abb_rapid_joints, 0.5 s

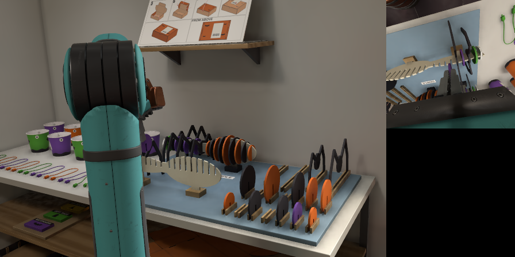R joints -42 0 97 -11 72 43, 564 402 176, 26 0 -96, -3 100 -1, 4. Camera -346 -433 475, 80 56 -22, 56 -83 -6
MoveAbsJ [-42.1,0.1,96.7,-10.6,71.8,42.7], vmax, fine, tool0;
g_MoveTo 3.7;

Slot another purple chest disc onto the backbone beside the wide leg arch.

MoveAbsJ [-42.3,0.3,97.6,-10.5,70.7,43.2], vmax, fine, tool0;
g_MoveTo 0.4;
